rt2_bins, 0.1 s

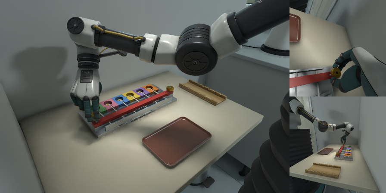R 503 -342 74, 0 -1 -100, -2 100 -1, 22, tips 15 28 124, 24 64 125, 6 65 125, -10 42 56, -22 42 50. Base. Camera 373 118 425, -4 -85 -53, -100 3 2

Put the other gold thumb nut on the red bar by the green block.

0 128 128 128 128 128 128 238 128 128 128 128 128 128 128 128 128 128 128 128 128 128 128 128 128 128
